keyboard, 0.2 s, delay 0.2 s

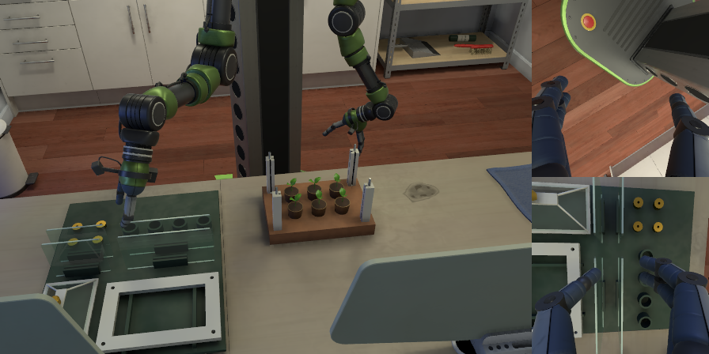R -336 730 794, -37 93 3, -20 -11 97, 49, tips 0 -34 145, 12 33 146, -12 33 146. L 266 1078 1534, -31 94 14, -86 -34 38, 126, tips 0 75 145, 12 -74 147, -12 -74 147. Base. Camera 1640, -2 63 78, 100 3 0

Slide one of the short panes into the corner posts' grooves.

R> a35 f4 s16 i1 e2
